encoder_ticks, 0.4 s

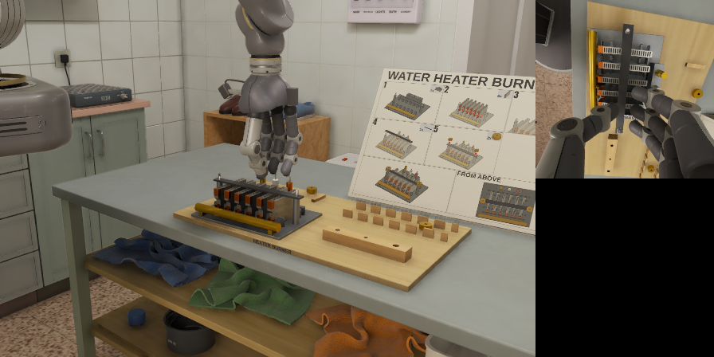R joints 29 35 31 119 -41 38 -8, 534 -22 121, 3 1 -100, 93 38 3, 16, tips 0 -21 176, 30 19 178, 0 19 178, -30 19 178. Torso joints 838. Base. Camera -45 -833 389, 56 78 -28, 81 -58 1
2379,2443,2396,3398,1579,2480,1954,16,0,-21,176,30,19,178,0,19,178,-30,19,178,838,0,0,2048

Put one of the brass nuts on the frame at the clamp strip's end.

2403,2456,2416,3353,1571,2550,1842,16,0,-21,175,30,19,178,0,19,178,-30,19,178,838,0,0,2048
